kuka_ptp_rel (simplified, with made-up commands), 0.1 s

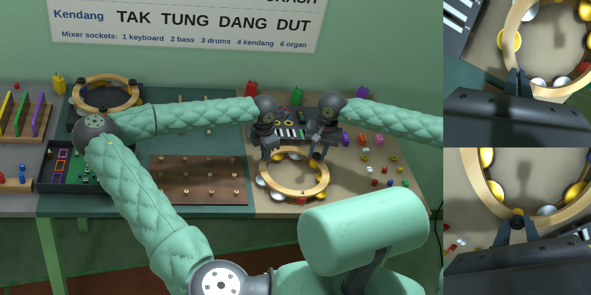R joints 101 30 -102 99 -81 82 80, 779 -32 46, 0 0 -100, 20 98 0, 28. L joints 97 47 -96 112 93 -75 5, 737 139 49, 10 -18 -98, -87 -50 0, 6. Torso joints 512. Base. Camera -487 271 1166, 74 1 -67, 10 -99 10

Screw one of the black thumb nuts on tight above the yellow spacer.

R: PTP_REL {A1 0.59, A2 -0.09, A3 -0.63, A4 0.00, A5 0.47, A6 -0.43, A7 5.46}
R: GRIP(0.0)
L: PTP_REL {A1 0.08, A2 0.00, A3 0.05, A4 0.00, A5 0.09, A6 -0.08, A7 -0.01}
L: GRIP(7.2)
SET_torso({t1 -1.3})
